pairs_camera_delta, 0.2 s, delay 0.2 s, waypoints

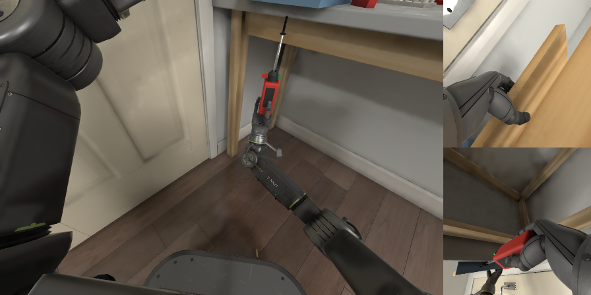R 153 -148 504, -1 -69 -72, 31 -69 66, 36, tips 13 18 104, 17 67 106, 2 66 107, -12 65 103, -23 58 92. L 106 -470 312, 86 -37 34, 47 83 -31, 44, tips 12 -11 105, 18 -67 105, 4 -68 105, -10 -68 102, -23 -70 92. Base. Camera 801, 0 -68 -73

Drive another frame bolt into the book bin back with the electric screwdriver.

R: position x=+0 y=-1 z=+0 rotation rx=+0.3 ry=+0.2 rz=-0.6 grip=-15 thumb thumb_x=+1 thumb_y=+36 thumb_z=-16 index index_x=+1 index_y=-11 index_z=-1 middle middle_x=+1 middle_y=-10 middle_z=-2 ring ring_x=+1 ring_y=-14 ring_z=-3 little little_x=+0 little_y=+1 little_z=+0 | L: position x=+7 y=-2 z=+3 rotation rx=+0.3 ry=-0.4 rz=-0.2 grip=+1 thumb thumb_x=+0 thumb_y=+0 thumb_z=+0 index index_x=+0 index_y=+1 index_z=+0 middle middle_x=+0 middle_y=+0 middle_z=+0 ring ring_x=+0 ring_y=+0 ring_z=+0 little little_x=+0 little_y=-1 little_z=+1 | base forward=+0 left=+1 turn_left=+0.0
